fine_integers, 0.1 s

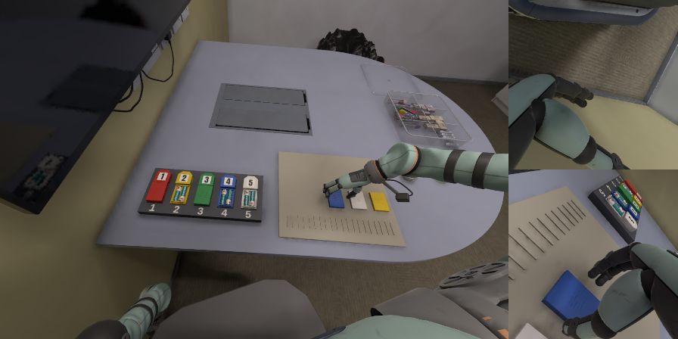R 350 -386 784, 1 2 -100, 35 94 2, 54, tips 13 6 104, 18 72 105, 3 72 105. L 109 304 469, -79 60 -5, 8 19 98, 81, tips 13 10 103, 18 -89 104, 3 -90 105. Base. Head -17 46. Camera 150 -26 1326, 54 -20 -81, -29 -96 5
34956,-38591,78415,5621,30876,371,5389,1270,598,10411,1756,7244,10512,325,7250,10527,10898,30410,46909,6549,-17406,-15016,8060,1276,1033,10331,1780,-8904,10426,345,-8953,10525,0,0,0,-2996,7986

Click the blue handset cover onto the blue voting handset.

34921,-38436,78430,5624,30879,369,5383,1258,612,10412,1752,7249,10509,321,7254,10522,10899,30409,46887,6538,-17418,-14997,8060,1276,1033,10331,1780,-8903,10426,345,-8952,10525,0,0,0,-2994,7985
